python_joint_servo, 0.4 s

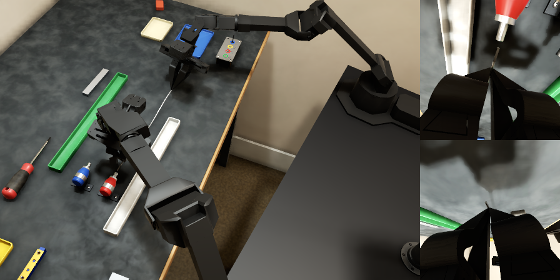R joints 26 53 43 33 67 -80, 588 -100 47, 5 59 -81, -99 -8 -12, 1. L joints 28 43 55 7 77 -55, 546 187 46, 2 -15 -99, 99 16 0, 2. Camera 109 653 924, 25 -57 -78, -86 -50 9
right.servo_j([0.451, 0.925, 0.748, 0.577, 1.174, -1.388])
right.gripper.move(0.001)
left.servo_j([0.483, 0.745, 0.969, 0.126, 1.340, -0.953])
left.gripper.move(0.002)

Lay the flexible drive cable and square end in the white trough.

right.servo_j([0.441, 0.911, 0.757, 0.576, 1.177, -1.396])
right.gripper.move(0.000)
left.servo_j([0.489, 0.768, 0.930, 0.117, 1.358, -0.940])
left.gripper.move(0.000)
